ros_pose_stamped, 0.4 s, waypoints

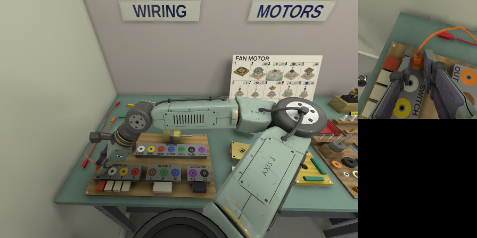R 471 263 63, -19 63 -75, 95 30 0, 19. Base. Camera 239 2 505, 73 2 -69, 2 -100 0
pose: {position: {x: 0.4713, y: 0.2627, z: 0.0629}, orientation: {x: -0.555, y: -0.755, z: -0.208, w: 0.282}}
gripper: {position: 0.0192}
base: {forward: 0.0000, left: 0.0000, turn_left: 0.000}

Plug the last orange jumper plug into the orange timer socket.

pose: {position: {x: 0.4754, y: 0.2520, z: 0.0787}, orientation: {x: -0.553, y: -0.757, z: -0.207, w: 0.280}}
base: {forward: 0.0000, left: 0.0002, turn_left: 0.001}
